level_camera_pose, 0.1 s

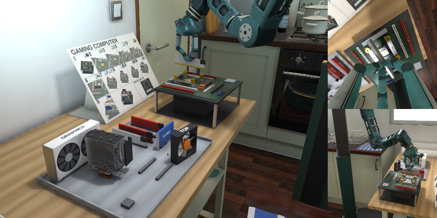R 98 279 1115, 2 100 2, 100 -2 -5, 1, tips 0 -5 151, 12 7 152, -6 3 150. Base. Camera 488, 0 41 91, 100 0 0
R525570529502600502600498495001t500500500i500500500m500500500 B500500500

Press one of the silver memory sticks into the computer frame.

R533572540502600502600498495039t500527478i462477465m533480467
